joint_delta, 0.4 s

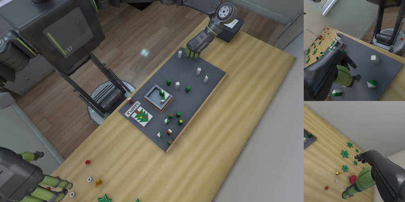R joints 90 64 -52 105 -104 97 -145, 479 -334 274, 0 0 -100, 100 0 0, 96, tips 15 -12 123, 21 106 124, 4 106 125, -13 107 122, -28 104 102. L joints 76 53 -67 62 115 -104 -99, 483 350 76, 1 -2 -100, 39 92 -1, 10, tips 15 -29 125, 15 -65 126, 6 -43 74, -10 -40 66, -21 -39 59. Torso joints 374. Base. Camera 673 -151 672, -28 28 -92, 77 64 -4

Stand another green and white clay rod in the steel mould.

L514479492388455423355501t500499500i500500500m500500500r500500500l501500500
